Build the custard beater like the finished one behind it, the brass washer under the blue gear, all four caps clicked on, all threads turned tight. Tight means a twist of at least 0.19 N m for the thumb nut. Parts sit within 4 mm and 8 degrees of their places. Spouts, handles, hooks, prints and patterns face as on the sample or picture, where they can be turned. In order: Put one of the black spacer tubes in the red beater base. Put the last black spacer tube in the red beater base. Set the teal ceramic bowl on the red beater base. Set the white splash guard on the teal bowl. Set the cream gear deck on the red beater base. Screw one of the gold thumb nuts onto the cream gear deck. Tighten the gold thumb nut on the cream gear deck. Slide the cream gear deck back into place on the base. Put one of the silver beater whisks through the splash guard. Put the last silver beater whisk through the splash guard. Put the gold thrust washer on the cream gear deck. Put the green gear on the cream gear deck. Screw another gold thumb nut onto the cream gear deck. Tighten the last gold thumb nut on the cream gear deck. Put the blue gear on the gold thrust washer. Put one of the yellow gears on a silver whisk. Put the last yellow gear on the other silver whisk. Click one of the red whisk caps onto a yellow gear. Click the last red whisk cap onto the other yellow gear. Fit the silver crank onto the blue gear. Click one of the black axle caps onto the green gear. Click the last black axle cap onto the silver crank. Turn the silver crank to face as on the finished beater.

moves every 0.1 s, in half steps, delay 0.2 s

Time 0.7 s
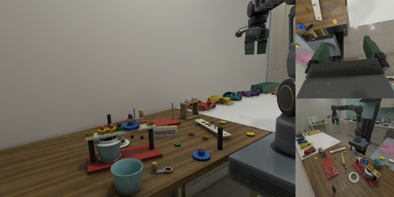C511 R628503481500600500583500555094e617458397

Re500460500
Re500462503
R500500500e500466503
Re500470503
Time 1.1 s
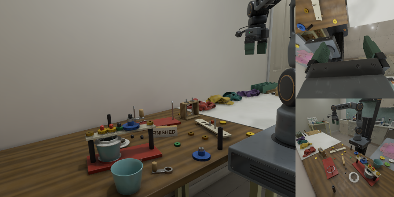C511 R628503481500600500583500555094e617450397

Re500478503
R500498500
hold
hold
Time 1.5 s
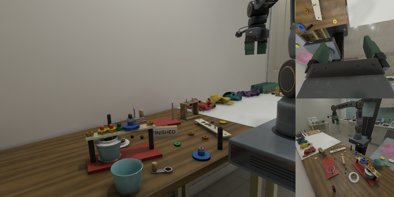C511 R628503481500600500583500555094e617444398

hold
R488488492500498500460
R475482480499498499460
R451500459497496497460
R432526444496496496460
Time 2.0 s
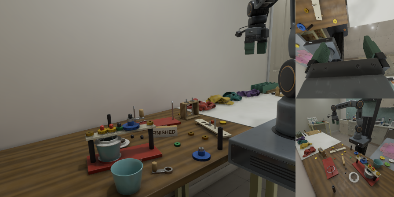C511 R627502481500600500583500555094e617444397

R423544439496494496460
R423552439496494496461
R426560439494494497500
R428566440496494499500
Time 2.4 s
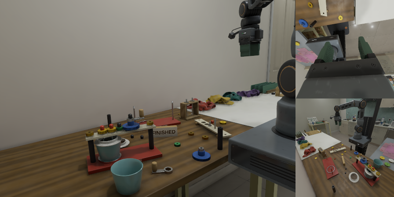C511 R615506470503600497581499558065e616443388

R429568444497494497500
R429568444497494497500
R429570444494494497500
R432574444494494497500
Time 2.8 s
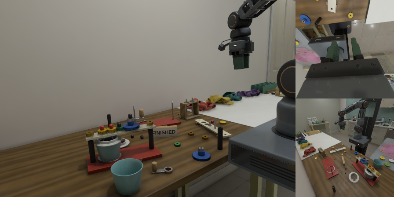C511 R600519457506600495579499562035e618443382

R435576447496494499500
R435578449496494499500
R437580451496494499500
R440584454496494499500
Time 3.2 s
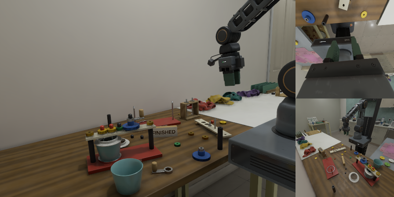C511 R586535445509599492576498565035e618443385

R448584459497494500500
R457582467497496500500
R472568480497498500500
R487552491499498501500
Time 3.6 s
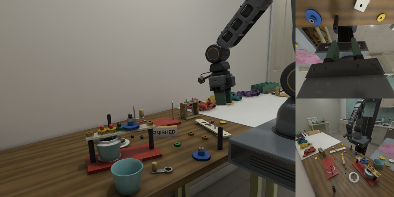C511 R574552435511599490573499569035e610444395

R497528497
hold
hold
hold
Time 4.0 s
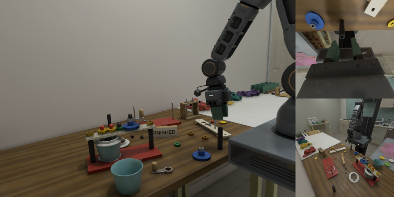C511 R570563432511599490572499570035e602445402

R494520497
R488540495
R487552496
R493554499
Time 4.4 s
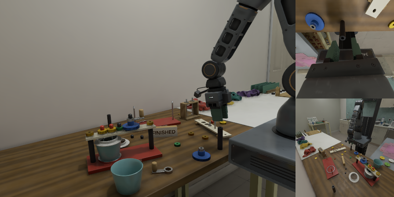C511 R570566432511599490572500570035e601446403

R499548499
R500538500
R500522500
hold
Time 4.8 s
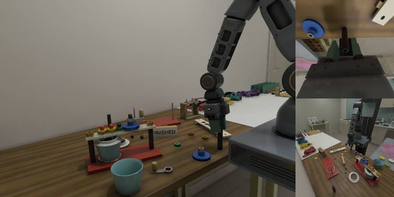C511 R568576431511599489572500570035e592450411

hold
R501500499500500500477
hold
R500500500
hold
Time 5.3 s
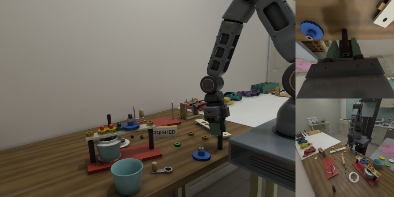C511 R568578431511599490572500570035e590451413

hold
hold
hold
R501500501500500500493
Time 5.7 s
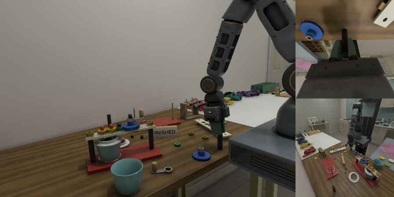C511 R568578431511599490572500570019e590451413

R501500501500500500504
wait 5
R497478503
R496456510
R492438530
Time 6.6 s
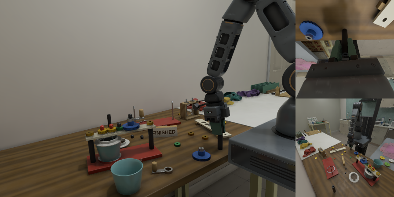C511 R568578432511599490572500570019e590451413

R486432552499498501500
R479432570
R478440575500498500500
R477446579501498499500
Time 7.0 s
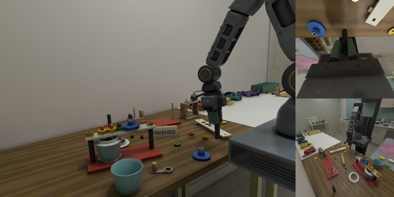C511 R566566438510599489571500570019e596448408

R476448583501498499500
R477454585500498500500
R477460579500498500500
R482468565500498500500
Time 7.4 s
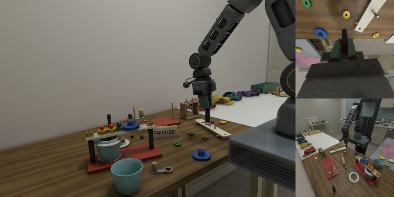C511 R561554454510599489570500571019e597449411

R487476547
R493488526
hold
hold
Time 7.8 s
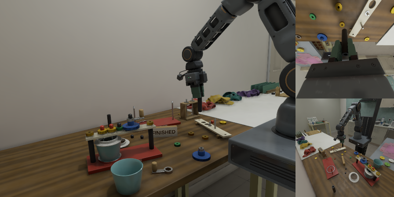C511 R557547468511599489569501572019e595451417

hold
hold
hold
B502500500
B505500500
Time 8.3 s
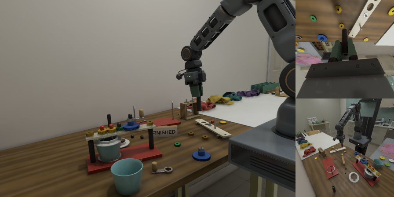C511 R557547469511599489569500572019e595451417

B507500500
B508500500
B507500500
B505500500
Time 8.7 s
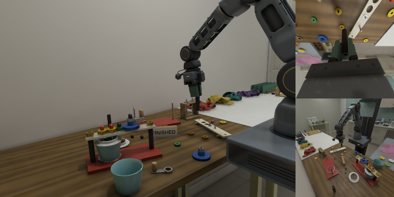C511 R556547471511599489569500572019e594451419

hold
hold
hold
hold
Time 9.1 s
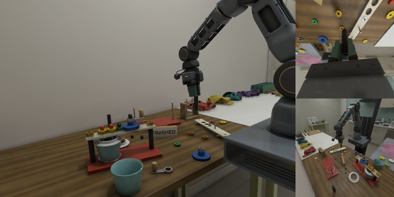C511 R555547472511599489569500572019e592451420

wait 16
B500500502
B499500507
B498500512
B498500513
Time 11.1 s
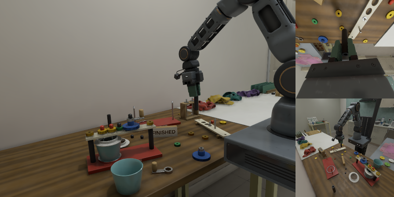C511 R555547472511599489569500572019e592451420

B499500510
hold
hold
hold
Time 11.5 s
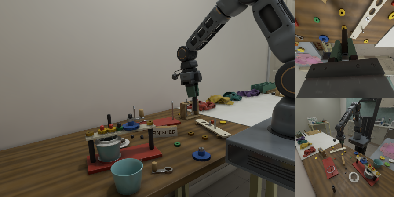C511 R552547469511599490567500574019e592451419

B500500500
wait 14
B498500503
B491500514
B480499532
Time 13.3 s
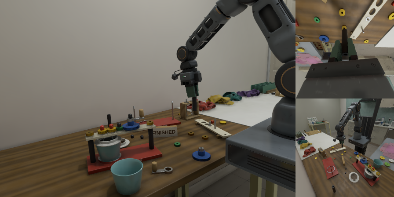C511 R552547469511599490567500574019e591451419

R501498496 B471499548
R500498494 B469499551
B474499541
B486500523
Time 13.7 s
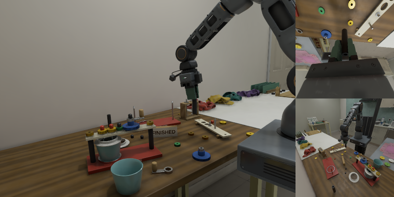C511 R549547454512599491559500581019e593451411

R500500503 B502500505
R500502506 B519500497
B535500498
B548500499
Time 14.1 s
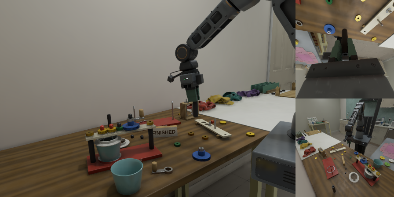C511 R547547447512599492554500584019e594451403

B555500500
B555500500
B549500500
B538500500
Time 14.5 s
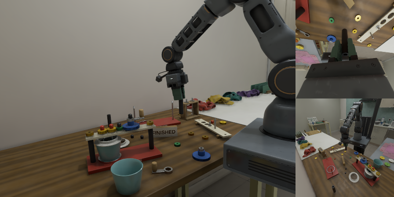C511 R533547462512599492554500584019e582451416

R501498499 B523500500
hold
hold
hold
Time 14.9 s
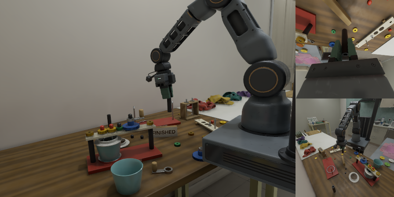C511 R523547472513599491554500584019e570451428

hold
hold
hold
R503482511
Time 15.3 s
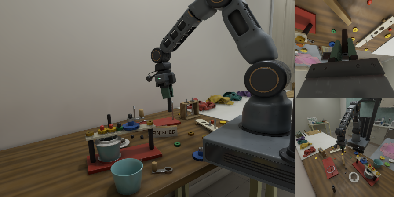C511 R523547471512599492554500584019e570451428

R506466527500498500500
R511458553500496500500
R514462577500496500500
R518470594500496500500
